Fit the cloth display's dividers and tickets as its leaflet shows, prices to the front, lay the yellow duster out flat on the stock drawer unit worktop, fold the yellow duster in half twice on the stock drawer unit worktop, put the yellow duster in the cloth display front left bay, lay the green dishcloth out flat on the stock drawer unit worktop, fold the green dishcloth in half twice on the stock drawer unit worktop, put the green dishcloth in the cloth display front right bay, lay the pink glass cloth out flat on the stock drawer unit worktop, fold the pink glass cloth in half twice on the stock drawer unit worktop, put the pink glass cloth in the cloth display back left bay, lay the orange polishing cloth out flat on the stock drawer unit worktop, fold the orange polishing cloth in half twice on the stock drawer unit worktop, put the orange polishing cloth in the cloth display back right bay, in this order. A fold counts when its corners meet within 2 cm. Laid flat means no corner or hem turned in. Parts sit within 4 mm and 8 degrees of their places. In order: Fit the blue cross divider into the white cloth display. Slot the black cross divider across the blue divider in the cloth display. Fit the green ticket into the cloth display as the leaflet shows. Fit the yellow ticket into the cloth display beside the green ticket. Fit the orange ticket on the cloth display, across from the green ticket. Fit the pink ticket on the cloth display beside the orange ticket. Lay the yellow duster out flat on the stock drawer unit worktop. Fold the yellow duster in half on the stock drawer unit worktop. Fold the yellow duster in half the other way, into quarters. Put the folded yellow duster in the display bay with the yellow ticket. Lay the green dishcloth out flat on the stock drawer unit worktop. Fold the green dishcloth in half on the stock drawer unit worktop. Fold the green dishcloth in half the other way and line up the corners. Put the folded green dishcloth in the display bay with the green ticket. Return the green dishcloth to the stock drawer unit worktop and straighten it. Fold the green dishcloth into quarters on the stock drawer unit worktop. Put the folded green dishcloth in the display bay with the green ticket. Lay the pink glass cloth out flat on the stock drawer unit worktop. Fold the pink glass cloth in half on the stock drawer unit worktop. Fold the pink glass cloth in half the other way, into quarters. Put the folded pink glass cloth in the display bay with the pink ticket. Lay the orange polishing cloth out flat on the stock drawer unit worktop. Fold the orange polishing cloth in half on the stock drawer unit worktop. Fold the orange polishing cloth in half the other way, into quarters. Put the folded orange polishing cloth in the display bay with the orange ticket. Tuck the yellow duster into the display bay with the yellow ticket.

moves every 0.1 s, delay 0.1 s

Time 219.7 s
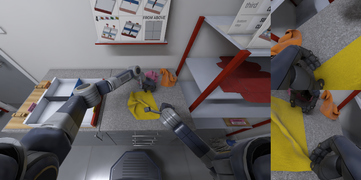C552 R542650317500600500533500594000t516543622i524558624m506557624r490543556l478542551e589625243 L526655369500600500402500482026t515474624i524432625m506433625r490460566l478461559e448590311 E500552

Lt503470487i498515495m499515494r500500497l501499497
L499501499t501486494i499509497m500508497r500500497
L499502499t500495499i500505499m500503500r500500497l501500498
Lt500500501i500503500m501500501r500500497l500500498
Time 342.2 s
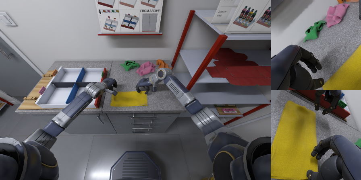C552 R514649361500600499408501538032t515523624i524570625m507570625r490540566l479540559e580610292 L460646368507597525471526408018t515471625i523439626m506439626r490460566l479461560e403613267 E500552

R510495494499515499500 L509488508494514502500t500501500
R510495494499515499500 L509488508494514502500t500504500i500495500m500495500e492466530
R509496494499515499500 L509489507495513502500e497471527
R507496495500512499500e504502494 L507491505496510502500t500504500i500497500m500496500e501480520
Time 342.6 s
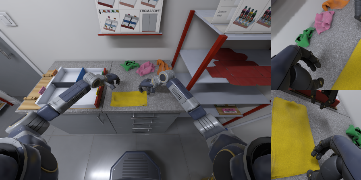C552 R518647359501600497421503561032t515523624i524570625m507570625r490540566l479540559e583614285 L464641372508599514450516415025t515473625i523433626m506433626r490460566l479461560e397596282 E500552

R505497496500508499500 L505493503498507501500e503488513
R503498498500504499500 L503496501499504500500
hold
hold
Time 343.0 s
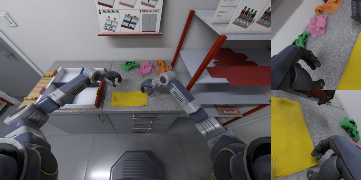C552 R520647358502600497426503567032t515523624i524570625m507570625r490540566l479540559e584614284 L466639373508599511444513419029t515475625i523431626m506430626r490460566l479461560e398593286 E500552

L500500499
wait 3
R499500499
hold
R500500498
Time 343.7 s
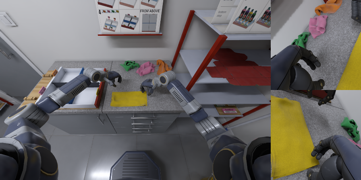C552 R519647358502600497426504567032t515523624i524570625m507570625r490540566l479540559e584614284 L466640373508599511444513418030t515475625i523431626m506430626r490460566l479461560e398593286 E500552

hold
hold
B495500500
B483500500
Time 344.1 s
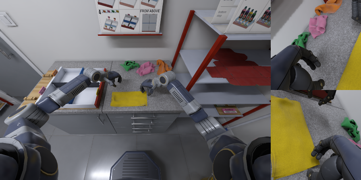C552 R519647358502600497426504567032t515523624i524570625m507570625r490540566l479540559e584615284 L466640373508599511444513418030t515475625i523431626m506430626r490460566l479461560e398593286 E500552

B469500500
B461500500
B464500500
B476500500
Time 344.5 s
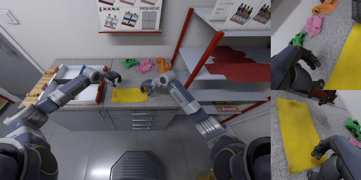C552 R519646357502600498425503567032t515523624i524570625m507570625r490540566l479540559e584615281 L466639373508599511444514418030t515475625i523431626m506430626r490460566l479461560e397593283 E500552

hold
hold
hold
hold
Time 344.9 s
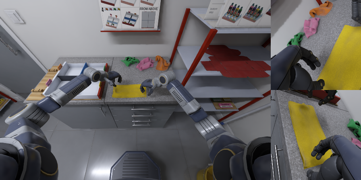C552 R519647359502600497426503567032t515523624i524570625m507570625r490540566l479540559e584615285 L466640374508599511444514418030t515475625i523431626m506430626r490460566l479461560e398593287 E500552

hold
hold
hold
hold
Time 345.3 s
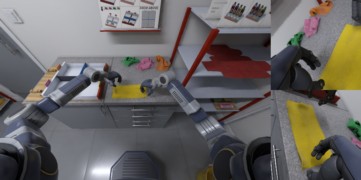C552 R519646358502600498426503567032t515523624i524570625m507570625r490540566l479540559e584615284 L465639374508599511444514418030t515475625i523431626m506430626r490460566l479461560e398593286 E500552

hold
hold
R500505498500501499500
R500511497499503498500
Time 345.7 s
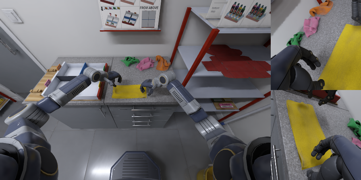C552 R519647358502600497426504567032t515523624i524570625m507570625r490540566l479540559e584615283 L466640373508599511444513418030t515475625i523431626m506430626r490460566l479461560e398593285 E500552

R499514498499503498500
R499514499499503499500
R500509500499502499500
hold
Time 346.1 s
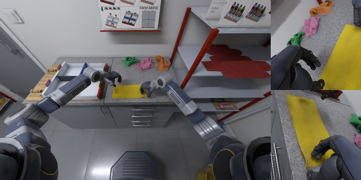C552 R519653358505600495429507570032t515523624i524570625m507570625r490540566l479540559e582616283 L466640373508599511444513418030t515475625i523431626m506430626r490460566l479461560e398593286 E500552

hold
hold
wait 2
R501502499
R501504499
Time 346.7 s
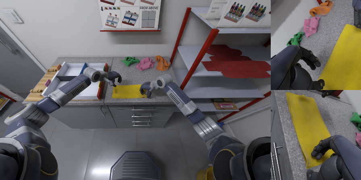C552 R519653358505600495429507570032t515523624i524570625m507570625r490540566l479540559e582616283 L466640373508599511444513418030t515475625i523431626m506430626r490460566l479461560e398593286 E500552

R500504499
R500502498
R501501495
R502501492m499501500
